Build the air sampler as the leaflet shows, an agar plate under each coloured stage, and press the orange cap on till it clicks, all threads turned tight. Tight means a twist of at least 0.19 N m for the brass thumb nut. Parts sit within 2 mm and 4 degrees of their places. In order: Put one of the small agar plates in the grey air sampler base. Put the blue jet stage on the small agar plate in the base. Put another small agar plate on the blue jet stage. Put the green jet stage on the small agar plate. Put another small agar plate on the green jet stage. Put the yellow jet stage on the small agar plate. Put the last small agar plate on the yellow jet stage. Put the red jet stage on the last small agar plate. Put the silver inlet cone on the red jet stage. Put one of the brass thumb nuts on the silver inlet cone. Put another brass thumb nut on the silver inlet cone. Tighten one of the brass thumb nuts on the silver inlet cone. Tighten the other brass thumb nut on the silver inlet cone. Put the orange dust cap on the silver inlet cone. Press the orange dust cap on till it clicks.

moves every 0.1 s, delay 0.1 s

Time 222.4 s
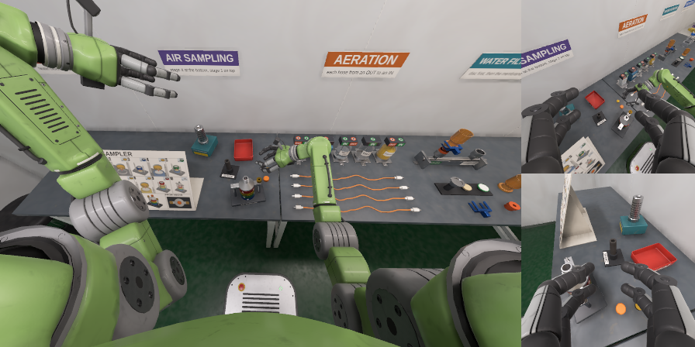C555 R502646371423558528534500594037t518473647i518527647m482527646r482473646e549620277 L440547352556557560573500432085t518550647i518450647m482450647r482550647e425579282

R508505524500520499500
R508508523500519498500
R508514520500519498500
R507518518500520499500
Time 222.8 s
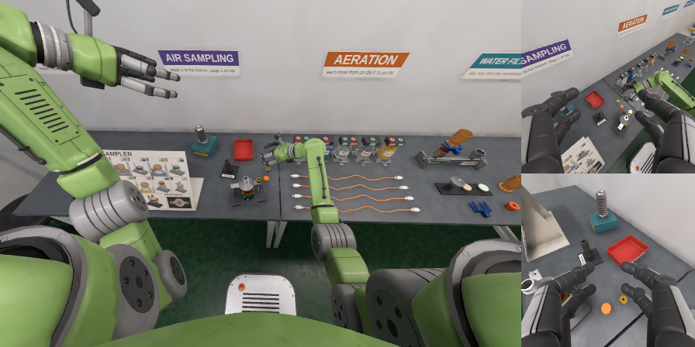C555 R505648383435560547559500581037t518473647i518527647m482527646r482473646e548621276 L440547352556557560573500432085t518550647i518450647m482450647r482550647e425579282

R505523514500520499500
R504525512500519499500
R503528509499519499500
R503531506499519499500
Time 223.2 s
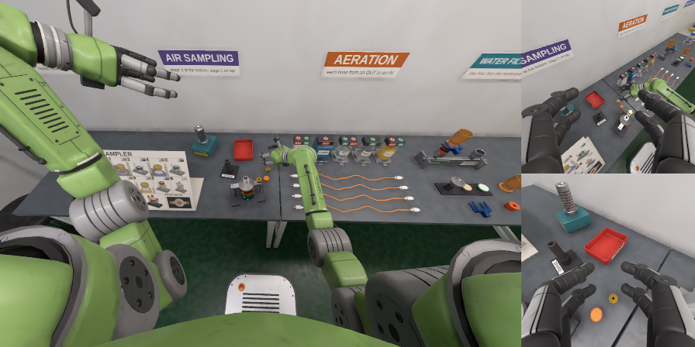C555 R508658390451561563579500561037t518473647i518527647m482527646r482473646e546624273 L440547352556557560573500432085t518550647i518450647m482450647r482550647e425579282

R502534504499519499500
R501536503499518499500
R501535502500516499500
R501532500500513499500
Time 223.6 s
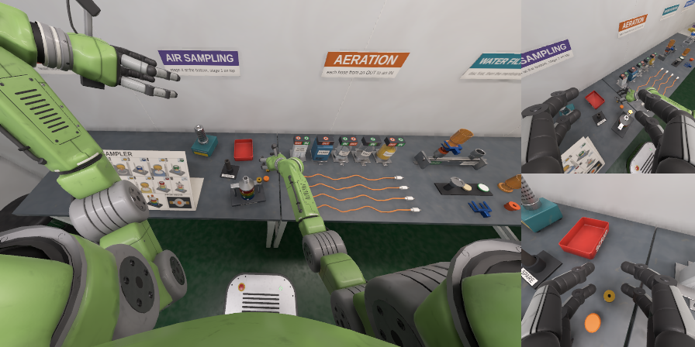C555 R509673393470563572592500538037t518473647i518527647m482527646r482473646e543626272 L440547352556557560573500432085t518550647i518450647m482450647r482550647e425579282

R500525499500508500500
R500517498500504500500
R501509498
hold
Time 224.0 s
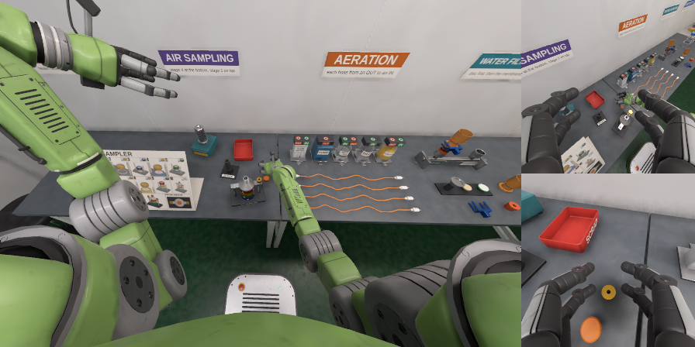C555 R509683393478563575596500528037t518473647i518527647m482527646r482473646e541628272 L440547352556557560573500432085t518550647i518450647m482450647r482550647e425579282

hold
hold
R501503498
R501507498499501500500
R501510498
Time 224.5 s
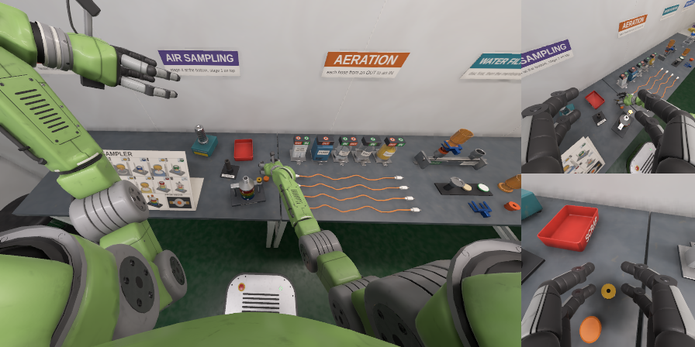C555 R509684393478563575596500528037t518473647i518527647m482527646r482473646e541628272 L440547352556557560573500432085t518550647i518450647m482450647r482550647e425579282

R501511499t500503500i500496500m500498500r500503500
R501509499t500506500i500494500m500496500r500505500
R501506499m500496500
Rt500506500i500494500m500496500r500505500
